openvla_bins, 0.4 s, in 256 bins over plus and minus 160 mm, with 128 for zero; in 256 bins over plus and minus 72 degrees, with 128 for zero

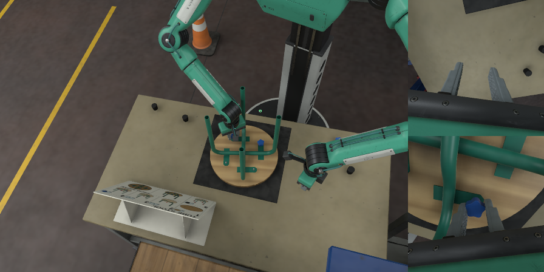R 136 -1 1572, 14 47 87, -94 35 -4, 29. L 368 162 1200, 12 47 88, 61 -73 31, 42. Base. Camera 1431, -12 -48 -87

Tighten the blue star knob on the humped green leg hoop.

129 127 129 136 165 200 43 128 128 128 128 128 128 98 128 128 128
